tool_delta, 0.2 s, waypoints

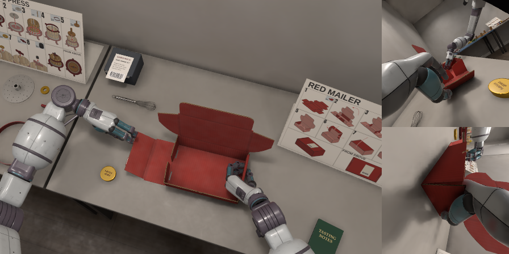R 148 1358 385, 29 62 73, -93 -1 38, 4, tips 22 48 151, 30 71 153, 6 73 153. L -278 1312 502, 55 80 -22, -75 59 30, 32, tips 22 -31 153, 30 -84 154, 6 -84 154. Base. Camera 2194, -3 92 38, 100 3 0

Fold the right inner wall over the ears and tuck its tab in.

R510500506500500500497t504529487i499483492m501489495 L500500501t500501500i500500500m500500500 B500500500
